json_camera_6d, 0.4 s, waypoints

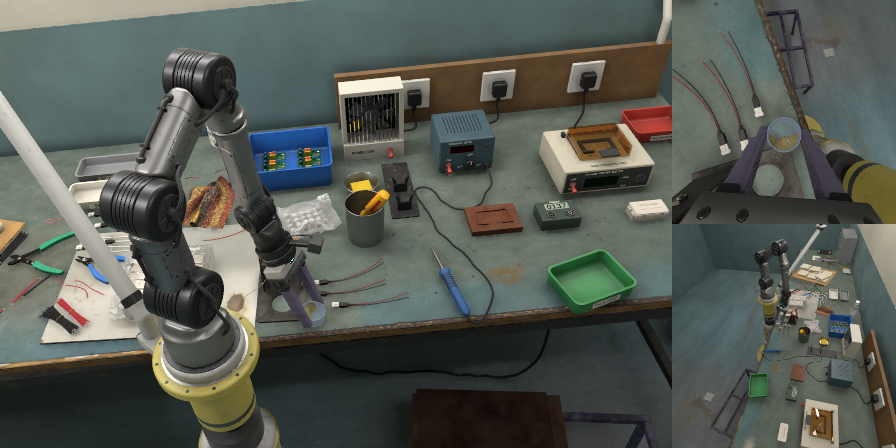R -47 166 1172, 39 78 49, -36 62 -70, 47. Camera 942, -7 -73 -68
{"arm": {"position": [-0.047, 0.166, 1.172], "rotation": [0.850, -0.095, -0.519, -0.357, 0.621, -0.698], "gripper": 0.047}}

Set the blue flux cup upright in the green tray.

{"arm": {"position": [-0.031, 0.129, 1.139], "rotation": [0.850, -0.095, -0.518, -0.356, 0.621, -0.698], "gripper": 0.041}}
